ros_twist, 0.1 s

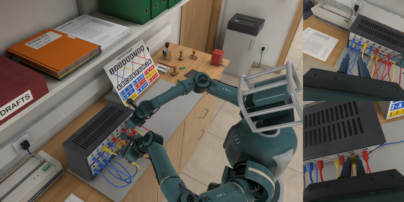R 641 15 163, 52 -8 -85, -16 -99 0, 14. L 558 250 254, 71 4 -70, 5 -100 0, 25. Base. Camera 164 817 1150, 30 -69 -66, -92 -40 0

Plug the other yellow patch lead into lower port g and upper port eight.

right_twist: {linear: {x: 0.023, y: -0.005, z: 0.001}, angular: {x: 0.00, y: 0.00, z: 0.00}}
right_gripper: {position: 0.000}
left_twist: {linear: {x: 0.000, y: 0.000, z: 0.000}, angular: {x: 0.00, y: 0.00, z: 0.00}}
left_gripper: {position: 0.025}
cmd_vel: {linear: {x: 0.000, y: 0.000}, angular: {z: 0.00}}
